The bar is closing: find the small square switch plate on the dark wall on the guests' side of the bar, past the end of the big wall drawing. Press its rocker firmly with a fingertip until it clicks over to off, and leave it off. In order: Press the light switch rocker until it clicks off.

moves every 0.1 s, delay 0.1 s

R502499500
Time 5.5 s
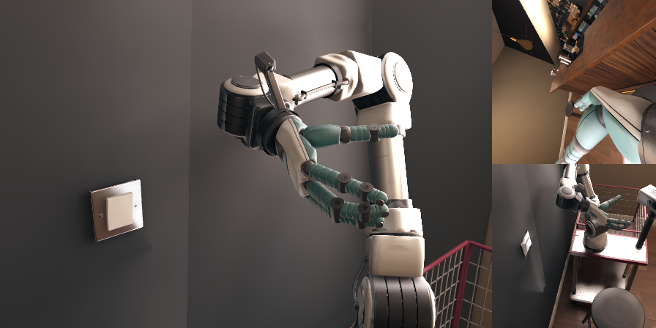C517 R543540382593497464469543415096t515488623i521606624m504606625r487607622e571534493

Rt507504501i500503499m500501500
Rt537527501i501509496m500509499r500504499
Rt558557487i503525486m500522495r499513495
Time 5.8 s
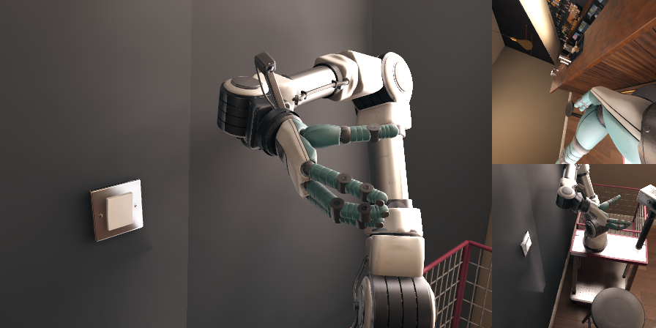C517 R543540382593497464469543415096t519490624i521607624m504607625r487607622e571534493

Rt552582467i505531479m500539482r497528485
Rt512589453i505530475m500536479r495531480
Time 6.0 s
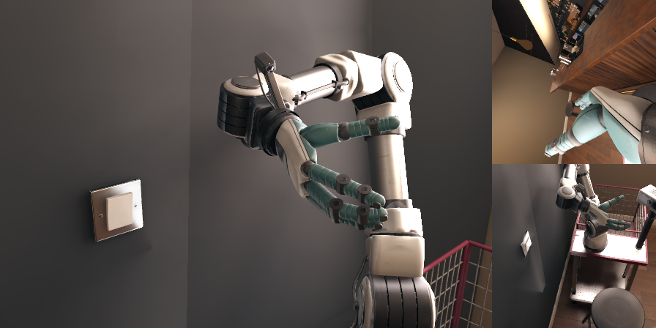C517 R543540382593497464469543415083t563523620i523621617m504622623r487615619e571534493

Rt487564463
Ri501504496m501508493r498509492
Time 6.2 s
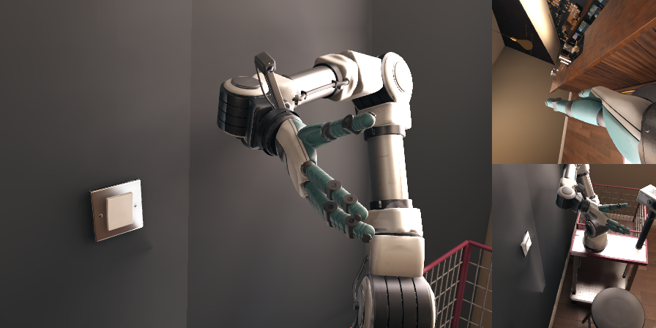C517 R543540382593497464469543415047t577582587i526639602m504648608r484637605e571534493

Rt488510495i501501498m501499501r500503497
Rt494498506i501492507m500468519r501489509
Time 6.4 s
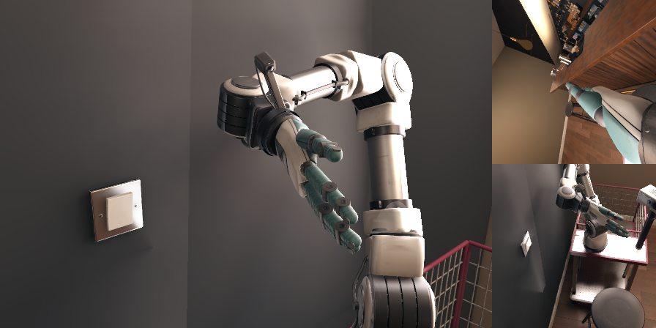C517 R543540382593497464469543415032t562600576i526641601m504651604r483642601e571534493

Rt490490513i502481515m500414513r503441520
Rt483483516i502477516m501394471r506401493
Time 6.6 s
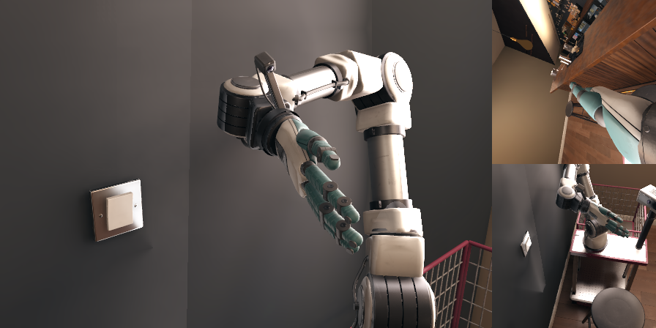C517 R543540382593497464469543415020t558599580i527635606m504634617r483636606e571534493

Rt476481512i502484510m501424442r506411452
Rt482487507i501492503m501471451r504453439
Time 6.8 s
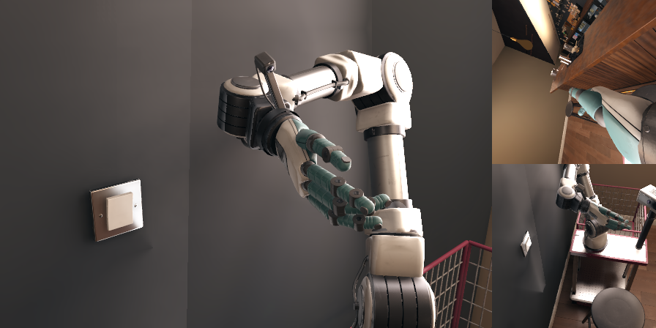C517 R543540382593497464469543415000t547589591i528617619m505551603r488562613e571534493

Rt490495502i501498500m500497480
Rt497497500i500499500m500500493
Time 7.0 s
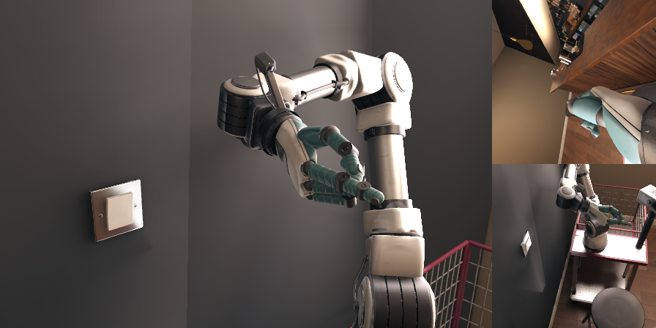C517 R543540382593497464469543415000t534580595i529610622m505540570r490537566e571534493

Rt500498500i500501499m500501495r500501497
R501499501501501502500
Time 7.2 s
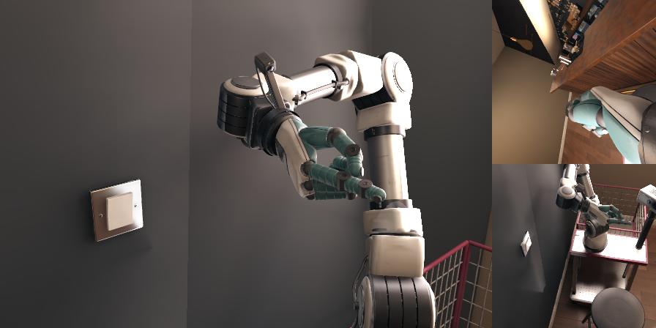C517 R543540382593497464469543415000t533580594i528608623m505540567r490537560e571534493

R498499503503502504500t500499500
R495499506505503507500
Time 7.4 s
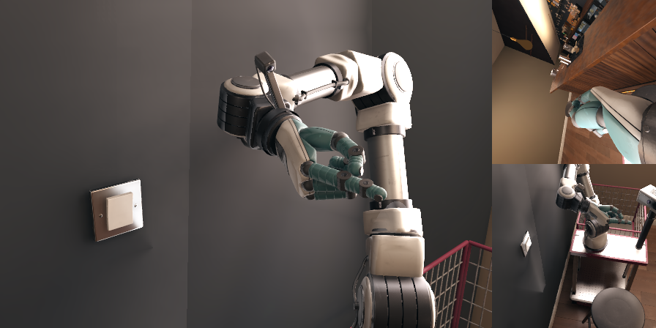C517 R542540383593499463467543416000t533578595i528607624m505541564r490538559e572534493

R493500508507505510500
R492500509509506512500
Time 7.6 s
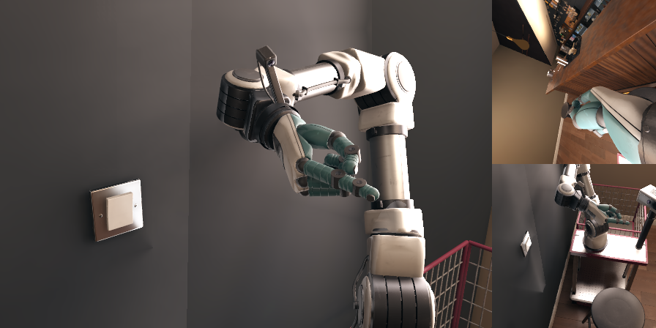C517 R540540384592505461463545419000t533578595i528607624m505541564r490538559e575534493

R490501510511507514500
R490502510511507514500
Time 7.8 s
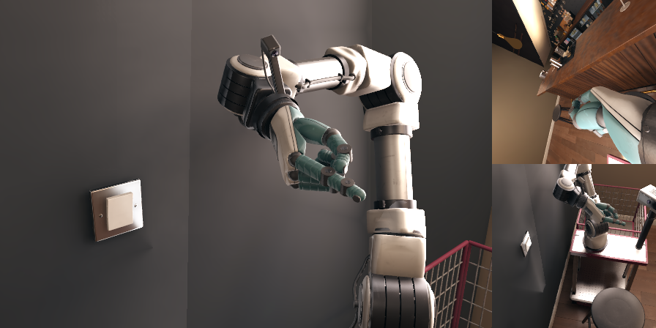C517 R538541386589517457455546424000t533578594i528607624m505541564r490538559e578533492

R490502510511507514500
R490503509511507515500
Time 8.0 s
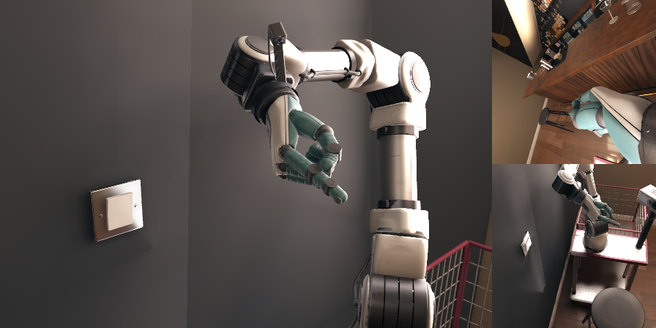C517 R535542388584529454446547431000t533578594i528607624m505541564r490538559e582533491

R490503509511507515500
R490504508511507515500
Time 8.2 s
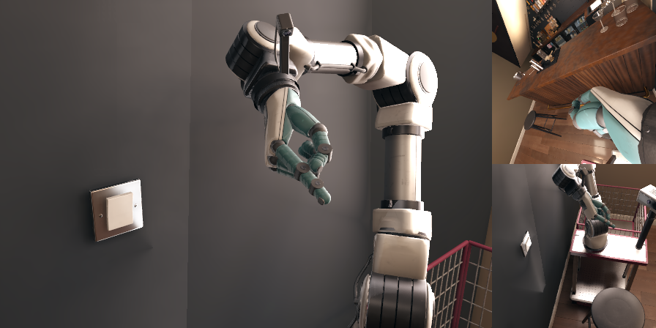C517 R532544390577542453437546438000t533578594i528607624m505541564r490538559e585532489

R490504508511507514500
R490505508511507514500
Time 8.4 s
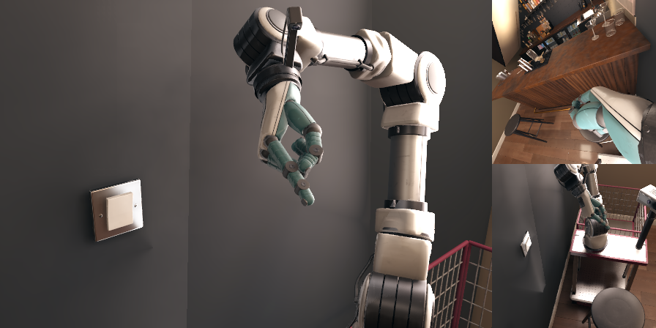C517 R529545392570554453429544445000t533578594i528607624m505541564r490538559e588532488

R490506508511507515500
R490506508511507515500
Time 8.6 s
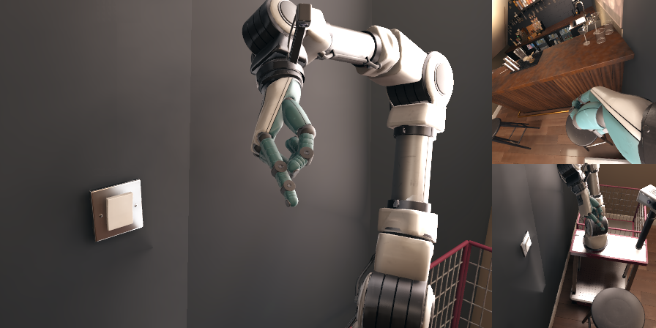C517 R526547394561565454422540452000t533578594i528607624m505541564r490538559e591532486

R490506507511507515500
R490507507511507514500
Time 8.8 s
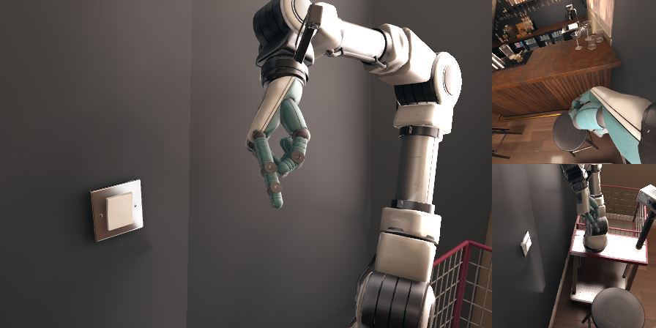C517 R523549396551574457415535460000t533578594i528607624m505541564r490538559e594532485

R489508507511508514500
R489508507511507515500
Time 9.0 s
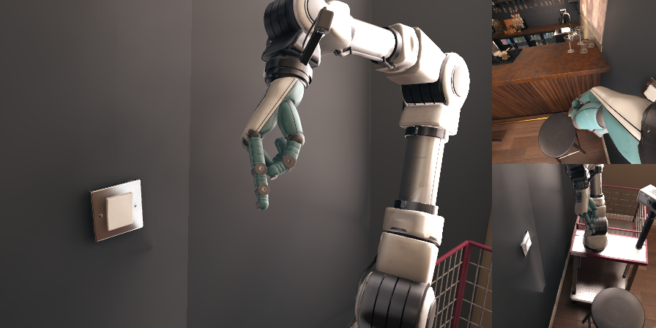C517 R520551397541582461410529467000t533578594i528607624m505541564r490538559e597532483

R489508507511507515500e513501495
R489509508511507515500
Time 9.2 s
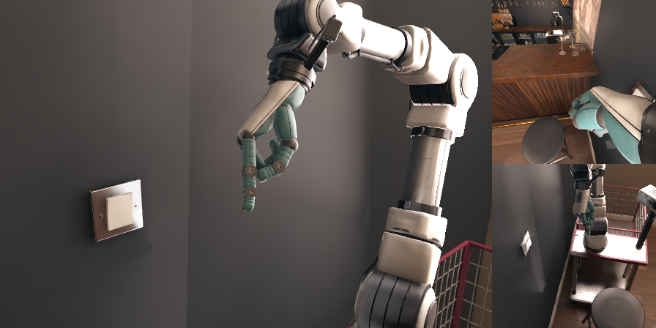C517 R517554399530589466406521474000t533578594i528607624m505541564r490538559e600532482

R488510508511508515500
R488510508511508514500
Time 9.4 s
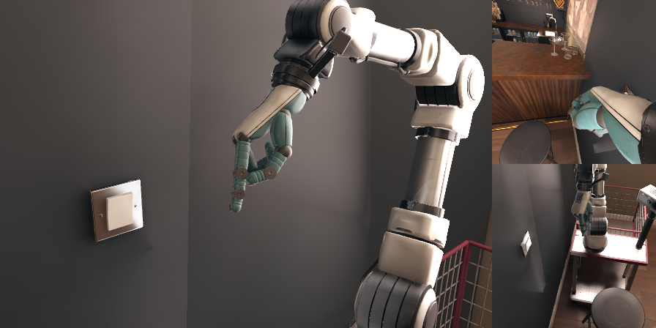C517 R513556401518594472403513481000t533578594i528607624m505541564r490538559e603532480

R487510508511507515500
R486511509512507515500
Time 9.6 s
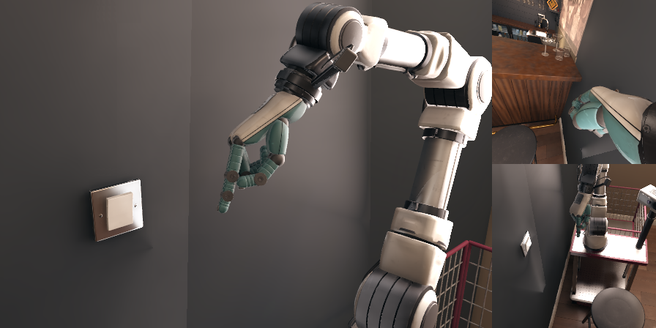C517 R510559403507598479401504487000t533578594i528607624m505541564r490538559e607532477

R486512509512507515500
R485512509511507515500
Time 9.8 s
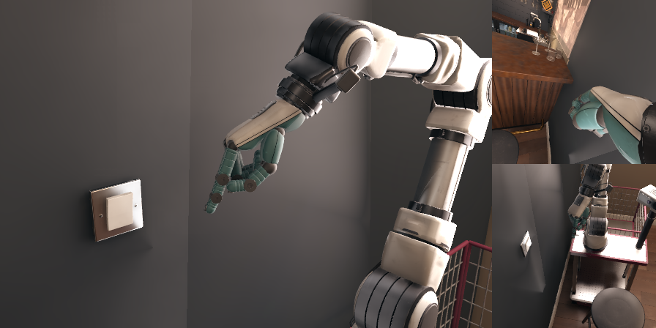C517 R506562405495599488400494492000t533578594i528607624m505541564r490538559e610532474

R485512509510507514500
R484512510511508514500
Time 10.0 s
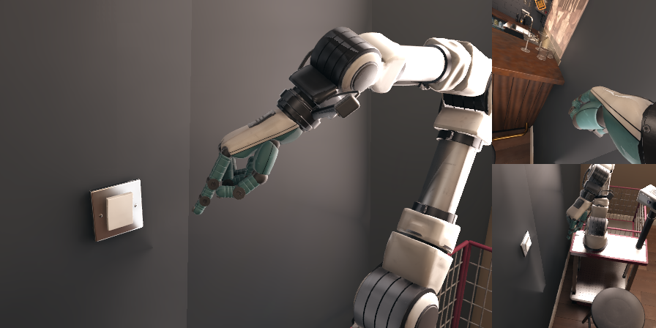C517 R501564408483599497401483497000t533578594i528607624m505541564r490538559e613532470

R483512511511508515500
R482513511511507515500e509498476
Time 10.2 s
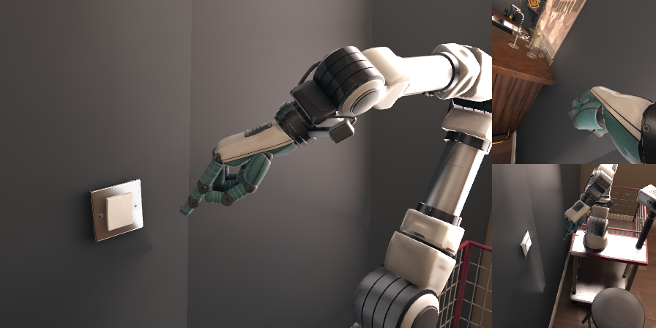C517 R497567410474596506404474501000t533578594i528607624m505541564r490538559e616532465

R481513511511507515500
R481513512511507514500
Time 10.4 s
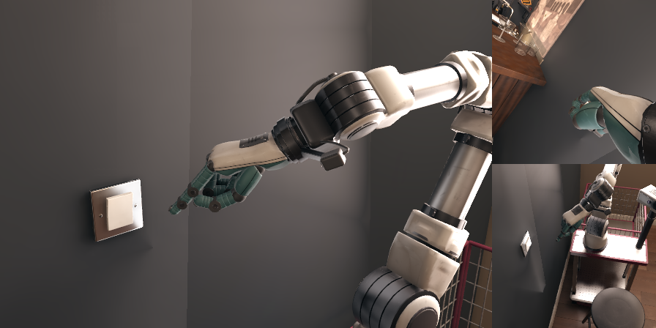C517 R492570413464592516407463503000t533578594i528607624m505541564r490538559e617531459

R480513513511507514500
R480513513511507514500
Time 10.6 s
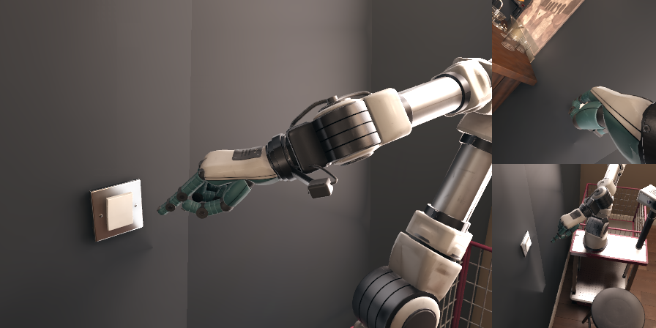C517 R488573416456586525412454504000t533578594i528607624m505541564r490538559e617530452

R481512513510507513500
R485509511508505511500
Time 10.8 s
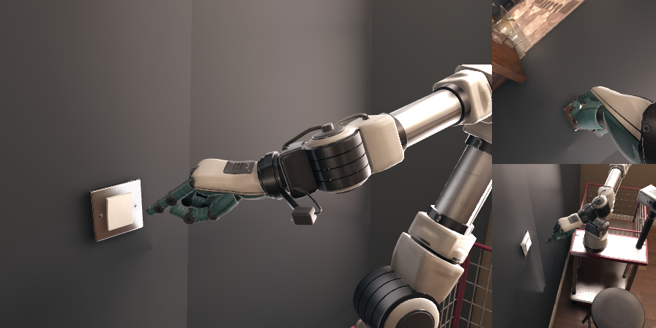C517 R483576419449579534417445505000t533578594i528607624m505541564r490538559e615529445

R488506509506504509500
R494502505503502505500
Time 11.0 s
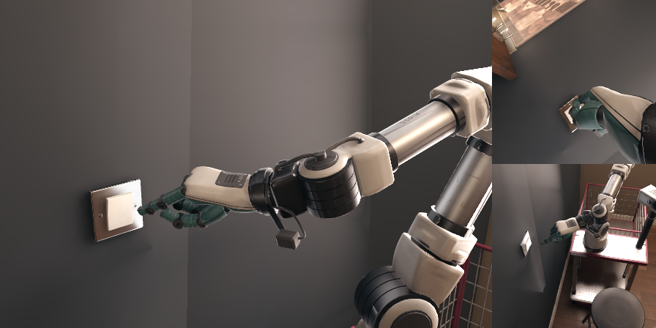C517 R479578421445573540421438504000t533578594i528607624m505541564r490538559e612528442

R498500502i501504498
hold
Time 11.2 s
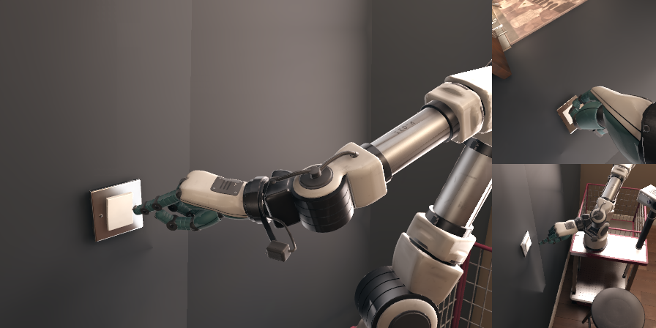C517 R478578422443571542423436504000t533578594i528607624m505541564r490538559e611527441

hold
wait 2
R503497500
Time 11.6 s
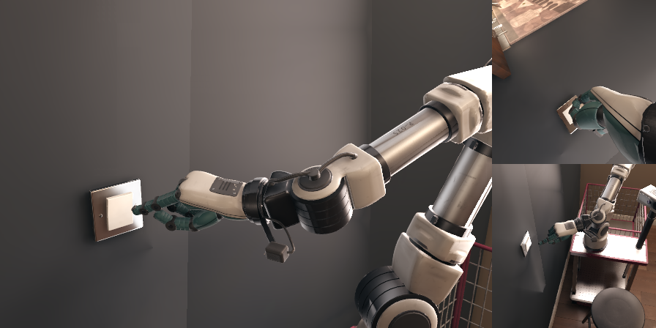C517 R478578422443571542423436504000t533578594i528607624m505541564r490538559e611527441

hold
hold
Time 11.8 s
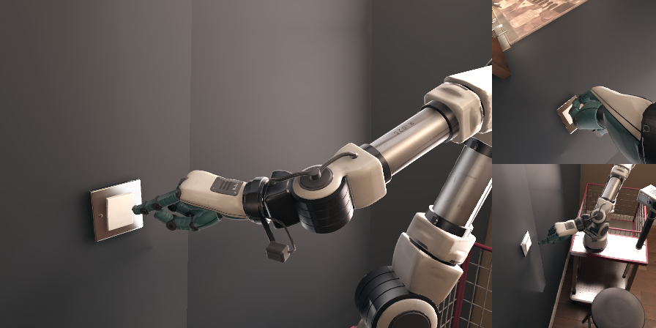C517 R478578422443571542423436504000t533578594i528607624m505541564r490538559e612528441

hold
R496499508
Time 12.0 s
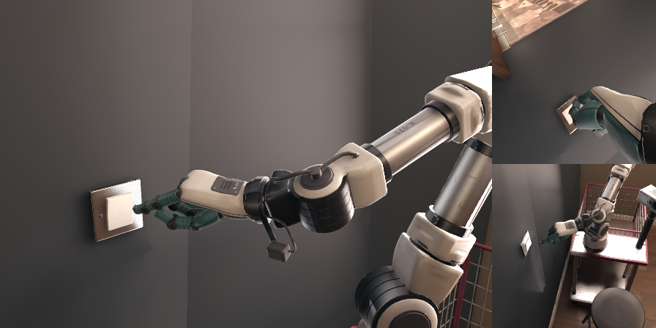C517 R478578422443571542423436504000t533578594i528607624m505541564r490538559e612527441

R490500516
R486501519
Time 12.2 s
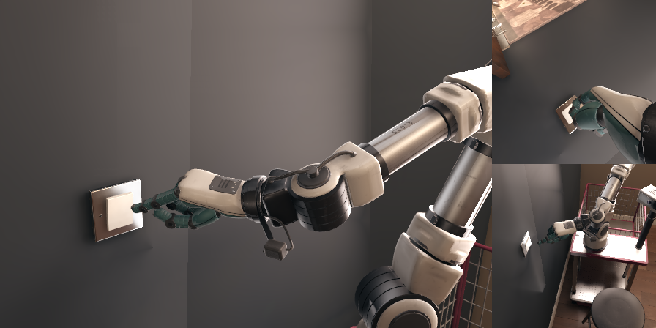C517 R476578425443571542423436504000t533578594i528607624m505541564r490538559e610527441

R487501518
R490500514
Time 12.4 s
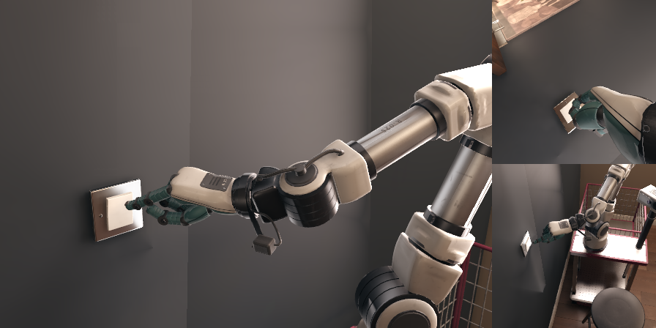C517 R472579429443571542423436504000t533578594i528607624m505541564r490538559e608526441

R493499511
R495498508500500501500
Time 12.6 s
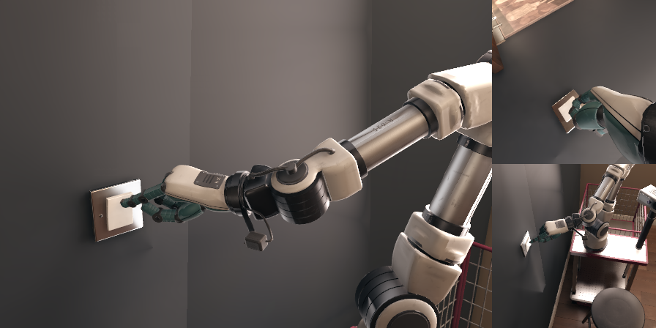C517 R470579431443571542423436504000t533578594i529606624m505541564r490538559e607526440

R496498507i500503498
R495499507i499504497
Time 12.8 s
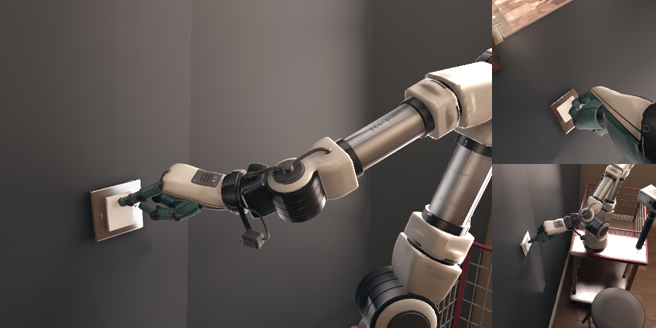C517 R469579433443571542423436504000t533578595i529605624m505541564r490538559e607526440

R496499506i499505497
R496500506i498506496
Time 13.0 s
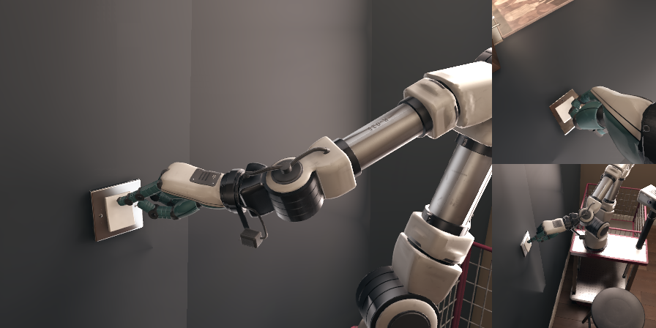C517 R469578433442570541424435503000t533578595i530603625m505541564r490538559e606526440

R497501506
Ri497508495
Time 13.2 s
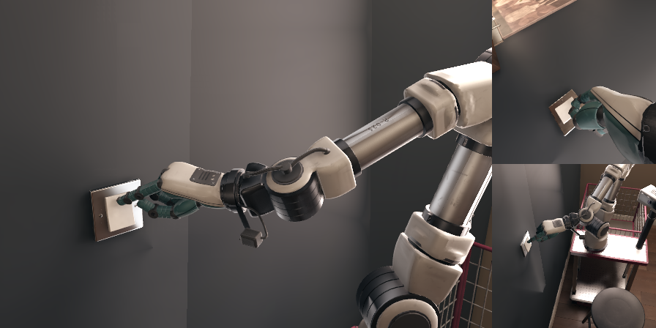C517 R469578433441569541424435502000t533578595i531605623m505541564r490538559e606526441

Ri497506496
R499501505i496507496
